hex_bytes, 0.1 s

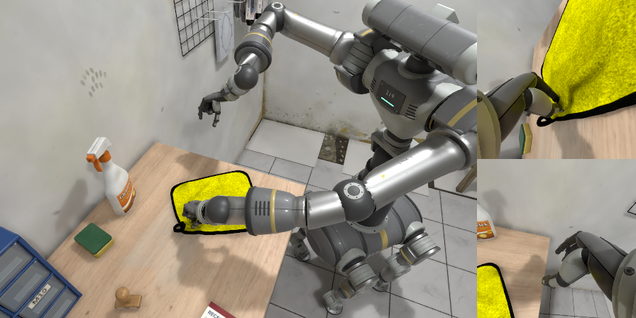R -112 592 779, -27 91 -32, -77 0 63, 33, tips 12 8 105, 12 71 105, 5 36 63, -8 34 55, -18 33 50. L -147 758 481, -40 90 -16, 38 0 -93, 0, tips 11 -33 105, 14 -46 106, 6 -38 53, -8 -36 47, -18 -35 43. Camera 1653, -1 71 71, 100 1 0

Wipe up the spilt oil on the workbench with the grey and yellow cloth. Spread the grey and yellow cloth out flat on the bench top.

8008008008008008009748008008008008008008008008008008008008008008007FA801804800800800FFF800800800800800800800800800800800800800800800
